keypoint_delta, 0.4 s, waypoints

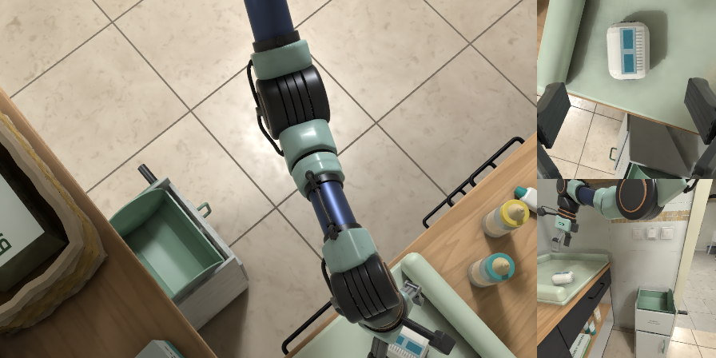R 191 1029 29, 36 91 -20, -49 0 -87, 96. Base. Camera 2084, -2 96 26, 100 2 0

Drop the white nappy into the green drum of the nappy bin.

R500595501 B500500500
